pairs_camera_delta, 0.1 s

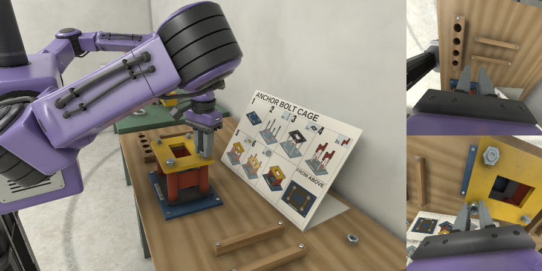R 1 42 764, 1 90 43, -75 -27 60, 23. L -170 -142 1059, 1 90 43, 93 -17 33, 20. Base. Camera 538, -1 -90 -43

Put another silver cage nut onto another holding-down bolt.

R: position x=+0 y=+0 z=+1 rotation rx=+0.1 ry=+10.8 rz=+5.2 grip=-23 | L: position x=+0 y=+0 z=+0 | base forward=+0 left=+0 turn_left=+0.0
